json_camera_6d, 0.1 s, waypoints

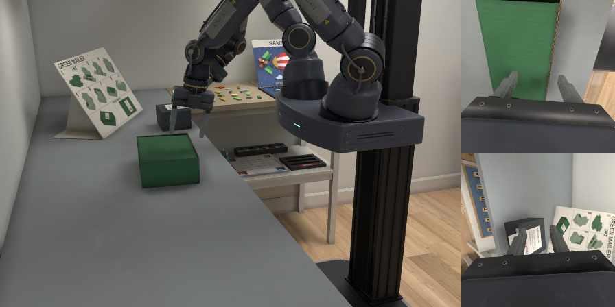R -130 -244 1855, -65 74 -19, -63 -66 -42, 42. L -123 -64 1448, -19 94 28, 96 12 25, 75. Base. Camera 530, -2 -95 -33
{"right": {"position": [-0.130, -0.244, 1.855], "rotation": [0.433, 0.156, -0.888, -0.626, -0.657, -0.420], "gripper": 0.042}, "left": {"position": [-0.123, -0.064, 1.448], "rotation": [-0.201, -0.315, 0.928, 0.961, 0.121, 0.250], "gripper": 0.075}, "base": [0.000, 0.000, 0.000]}

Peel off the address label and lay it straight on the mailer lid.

{"right": {"position": [-0.128, -0.258, 1.906], "rotation": [0.442, 0.149, -0.885, -0.626, -0.655, -0.423], "gripper": 0.042}, "left": {"position": [-0.123, -0.064, 1.448], "rotation": [-0.200, -0.318, 0.927, 0.959, 0.129, 0.251], "gripper": 0.075}, "base": [0.000, 0.000, 0.000]}
